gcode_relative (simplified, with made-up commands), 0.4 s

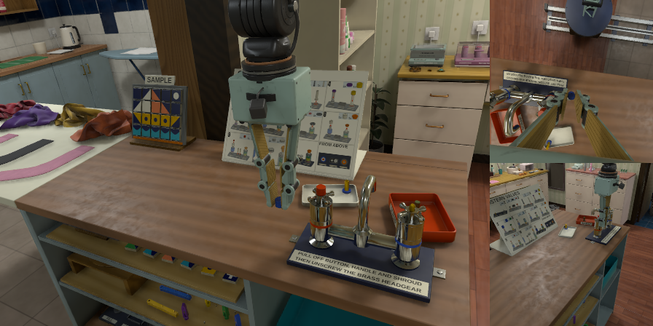R 693 -77 1012, 0 -1 -100, 0 100 -1, 18. Camera 141 -331 1399, 77 45 -46, 46 -88 -10

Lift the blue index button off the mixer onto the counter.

G91 G1 X-11.9 Y52.9 Z-73.8 A0.0 B0.0 C0.0 S9.3
